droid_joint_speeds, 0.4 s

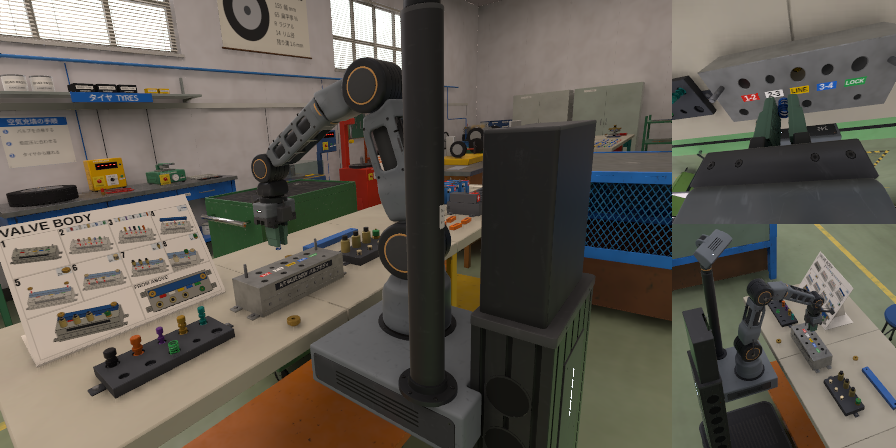R joints -7 7 115 1 57 6, 438 48 995, 1 1 -100, 2 -100 -1, 13. Torso joints 465. Base. Camera -321 617 1262, 67 -70 -24, -73 -68 -7

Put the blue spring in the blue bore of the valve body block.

[0.36, 0.17, 0.02, 0.00, -0.19, -0.36, 1.00, 0.000, 0.000, 0.000, 0.000]
